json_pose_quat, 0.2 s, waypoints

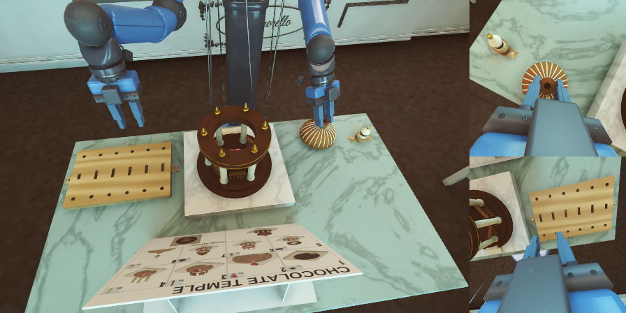R 473 -284 193, 21 4 -98, 17 -98 0, 36. L 334 277 65, 46 26 -85, 50 -87 0, 31. Base. Camera 846 -6 635, -53 -2 -85, -4 100 1
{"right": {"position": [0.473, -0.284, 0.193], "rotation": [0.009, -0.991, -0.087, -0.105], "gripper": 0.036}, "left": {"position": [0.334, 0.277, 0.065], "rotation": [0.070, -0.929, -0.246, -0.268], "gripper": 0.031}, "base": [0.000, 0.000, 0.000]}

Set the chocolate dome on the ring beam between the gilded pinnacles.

{"left": {"position": [0.334, 0.277, 0.072], "gripper": 0.024}}
